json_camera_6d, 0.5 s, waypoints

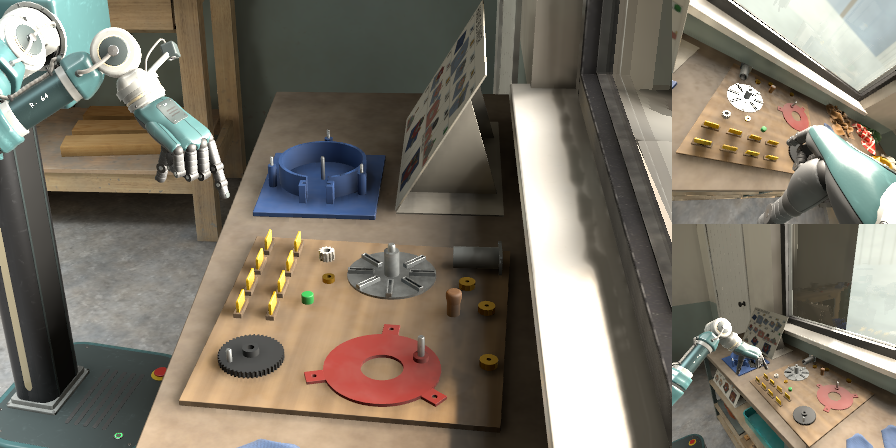R -217 -61 1636, 2 87 48, 87 22 -45, 72, tips 15 -12 123, 15 106 124, 6 44 75, -10 40 66, -21 39 60. Base. Camera 906, -3 -88 -47
{"arm": {"position": [-0.217, -0.061, 1.636], "rotation": [0.498, -0.431, 0.752, 0.867, 0.223, -0.446], "gripper": 0.072, "thumb": [0.015, -0.012, 0.123], "index": [0.015, 0.106, 0.124], "middle": [0.006, 0.044, 0.075], "ring": [-0.010, 0.040, 0.066], "little": [-0.021, 0.039, 0.060]}, "base": [0.000, 0.000, 0.000]}

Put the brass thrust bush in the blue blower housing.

{"arm": {"position": [-0.195, -0.052, 1.642], "rotation": [0.532, -0.423, 0.734, 0.846, 0.240, -0.476], "gripper": 0.055, "thumb": [0.015, 0.000, 0.124], "index": [0.015, 0.092, 0.125], "middle": [0.006, 0.043, 0.075], "ring": [-0.010, 0.041, 0.066], "little": [-0.021, 0.039, 0.059]}, "base": [0.000, 0.000, 0.000]}
